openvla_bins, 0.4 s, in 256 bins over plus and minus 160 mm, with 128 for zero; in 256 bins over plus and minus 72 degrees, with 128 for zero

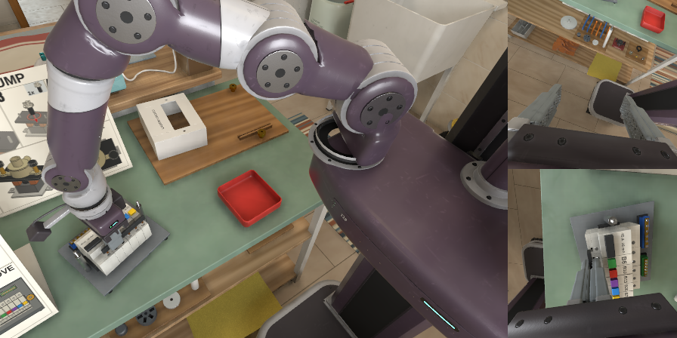R -283 143 646, -5 66 75, -81 -47 36, 4. L 172 369 300, -47 14 87, 69 -56 46, 94. Base. Camera 1489, 5 -66 -75

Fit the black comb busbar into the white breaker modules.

126 133 135 128 128 128 0 128 128 128 128 128 128 255 128 128 128
